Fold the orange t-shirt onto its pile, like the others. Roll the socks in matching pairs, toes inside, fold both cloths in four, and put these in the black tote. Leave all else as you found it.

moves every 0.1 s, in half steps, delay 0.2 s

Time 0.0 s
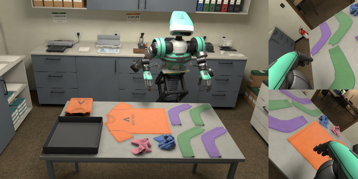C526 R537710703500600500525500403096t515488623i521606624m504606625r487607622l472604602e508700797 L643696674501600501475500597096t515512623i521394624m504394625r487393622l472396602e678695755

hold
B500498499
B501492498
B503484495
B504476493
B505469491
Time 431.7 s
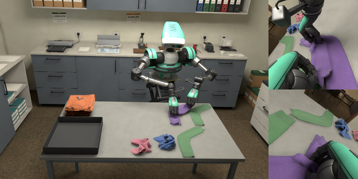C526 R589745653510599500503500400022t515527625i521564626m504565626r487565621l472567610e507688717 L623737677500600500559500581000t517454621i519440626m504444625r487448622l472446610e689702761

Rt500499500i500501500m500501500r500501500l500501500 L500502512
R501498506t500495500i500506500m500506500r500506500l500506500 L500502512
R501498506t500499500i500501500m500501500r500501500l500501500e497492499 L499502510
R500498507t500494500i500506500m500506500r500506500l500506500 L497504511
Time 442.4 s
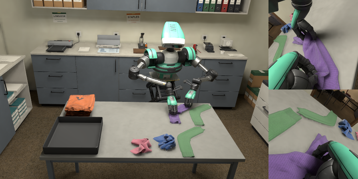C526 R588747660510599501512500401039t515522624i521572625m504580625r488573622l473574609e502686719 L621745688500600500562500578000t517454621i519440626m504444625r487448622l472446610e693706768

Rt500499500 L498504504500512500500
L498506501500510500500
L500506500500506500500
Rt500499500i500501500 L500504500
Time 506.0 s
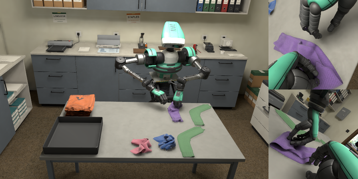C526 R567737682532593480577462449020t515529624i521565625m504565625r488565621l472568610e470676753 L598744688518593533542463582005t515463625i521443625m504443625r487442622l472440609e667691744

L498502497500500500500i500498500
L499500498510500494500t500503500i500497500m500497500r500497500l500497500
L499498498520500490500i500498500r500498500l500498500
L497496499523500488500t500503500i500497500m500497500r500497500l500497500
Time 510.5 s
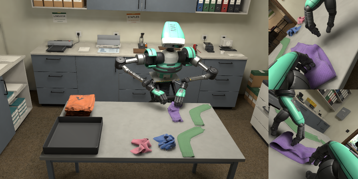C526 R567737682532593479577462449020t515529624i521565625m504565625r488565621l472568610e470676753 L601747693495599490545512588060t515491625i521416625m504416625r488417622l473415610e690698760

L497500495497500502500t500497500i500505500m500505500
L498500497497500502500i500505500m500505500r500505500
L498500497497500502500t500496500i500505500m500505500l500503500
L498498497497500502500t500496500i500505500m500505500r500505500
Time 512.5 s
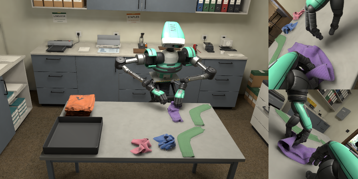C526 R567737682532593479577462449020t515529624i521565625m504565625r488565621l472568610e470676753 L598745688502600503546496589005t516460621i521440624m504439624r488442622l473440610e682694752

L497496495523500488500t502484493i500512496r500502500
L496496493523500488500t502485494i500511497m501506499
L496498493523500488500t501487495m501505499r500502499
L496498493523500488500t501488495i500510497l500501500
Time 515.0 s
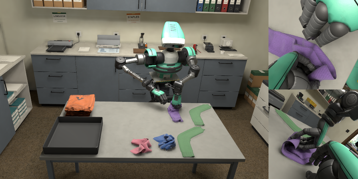C526 R567737682532593480577462449020t515529624i521565625m504565625r488565621l472568610e470676753 L596743685531574560534433566013t515467624i521439625m504439625r487439622l472437610e640685739

L496496490495500503500t500501500m500499500r500499500
L496498490490500504500
L498496492485500507500t500501500i500499500m500499500r500499500
L497496495485500509500e542498500
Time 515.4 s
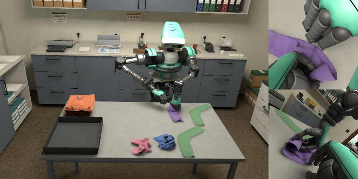C526 R567737682532593480577462449020t515529624i521565625m504565625r488565621l472568610e470676753 L595743683529577557535436568015t515468624i521438625m504438625r487438622l472436610e641684739

L497496495485500509500m500499500r500499500l500499500
L496496493485500507500t501501500
L496498493485500507500i500499500m500499500r500499500l500498499
L496498493486498508500t500501500r500499500
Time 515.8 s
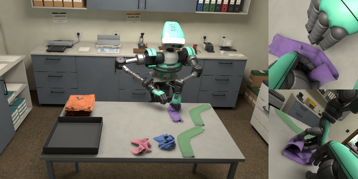C526 R567737682532593479577462449020t515529624i521565625m504565625r488565621l472568610e470676753 L594742681525584548539446575017t515469624i521437625m504437625r487437622l472435610e649684739

L498496492486498508500l500499500
L497496495482500509500
L499496498478500511500
L499496498477500512500
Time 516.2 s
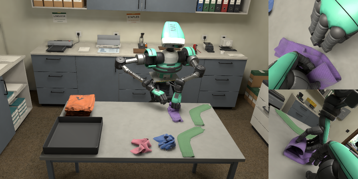C526 R567737682532593480577462449020t515529624i521565625m504565625r488565621l472568610e470676753 L593742679520590540541455580018t515470624i521436625m504437625r487436622l472434609e653685739

L501496497475500513500t500501500m500499500r500499500
L499496498477500512500
L499496498477500512500i500499500m500499500l500499500
L498498497477500512500
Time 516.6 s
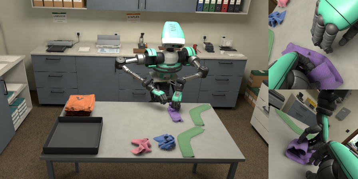C526 R567737682532593480577462449020t515529624i521565625m504565625r488565621l472568610e470676753 L593742678512596523544474586019t515470624i521436626m504436625r487436622l472433609e663687742

L498498497478500511500t500501500i500498500m500499500r500499500
L498496497481500511500i500499500l500499500e529506513
L499496498481500511500
L499498498488500507500
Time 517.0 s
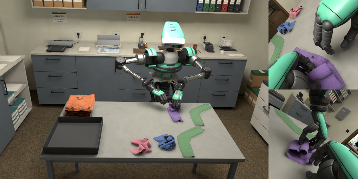C526 R567737682532593480577462449020t515529624i521565625m504565625r488565621l472568610e470676753 L592741676504600507545492589021t515471624i521435626m504435625r487435622l472433609e670690745

hold
hold
hold
hold
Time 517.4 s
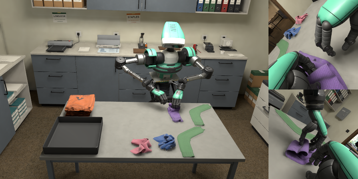C526 R567737682532593479577462449020t515529624i521565625m504565625r488565621l472568610e470676753 L591741675499600498546503589022t515472624i521434626m504435625r487434622l472432609e674691746

L499502498509500495500t500502500i500499500m500498500r500498500l500498500
L499504494519500489500t500503500i500497500m500497500r500497500l500497500
L496504493523500488500
L496504493522500489500t500502500i500497500m500498500r500498500l500498500
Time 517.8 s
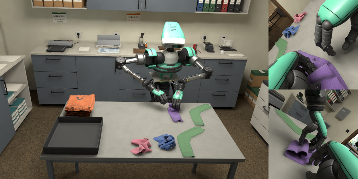C526 R567737682532593479577462449020t515529624i521565625m504565625r488565621l472568610e470676753 L592741675501600502546497589024t515473624i521434626m504434625r487433622l472431609e672690746

L496504493520500490500t500503500i500498500m500498500r500498500l500498500
L497502495518500491500t501500500i500501500m500501500r500501500l500501500
L499502498517500490500m500501500r500501500l500501500
L501504502519500489500t500498500i500503500m500503500r500503500l500503500
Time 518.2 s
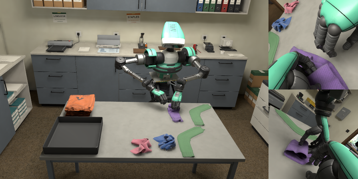C526 R567737682532593480577462449020t515529624i521565625m504565625r488565621l472568610e470676753 L591743674509598518545479587030t514476624i521431626m504431625r487430622l472428609e664688742

L501504502523500488500t500497500m500501500r500506500l500506500
L501504502523500488500t501491498i500505499m500503499r500506500l500506500
L499502503522500489500t500497500i500502500m500503500r500502500l500501500
L500502504520500490500t500494499i500505499m500503499r500503500l500503500
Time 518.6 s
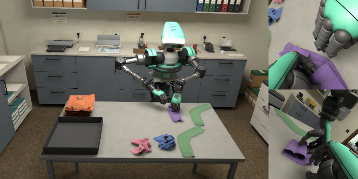C526 R567737682532593479577462449020t515529624i521565625m504565625r488565621l472568610e470676753 L591743675517593533542463583025t515473624i521434626m504433625r487435622l472433609e654686740

L502502503517502490500t501485495i499510497m500505498r500503500l500503500
L501502502519502489500t503474490i499516495m500508497r500504500l500505500
L501502502522500489500r500503500
L501502506522500489500t502483493m500505499r500503500l501503500
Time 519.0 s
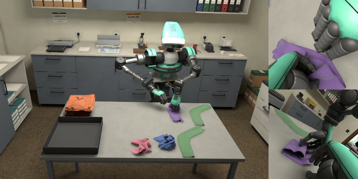C526 R567737682532593479577462449020t515529624i521565625m504565625r488565621l472568610e470676753 L592744676525584548539446575005t516461621i520441624m504439623r487440622l472438609e639684739

L503500505512500493500t502485494r500503500
Lt501488496i500509498m500504500l500502500
Lt501491497i500507498m500503500r500502500l500502500
Lt500495499i500506499r500502500l500503500
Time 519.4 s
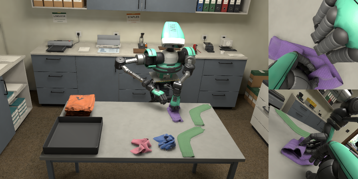C526 R567737682532593479577462449020t515529624i521565625m504565625r488565621l472568610e470676753 L592743677529577556536437569004t516460622i521441624m504441624r487443622l473441609e627682740

L500500500t500497500i500505499m500502500r500503500
Lt500499500i500503499m500501500
Lt500499500i500503499l500501500
Lt499500500i500502500r500501499l500501500
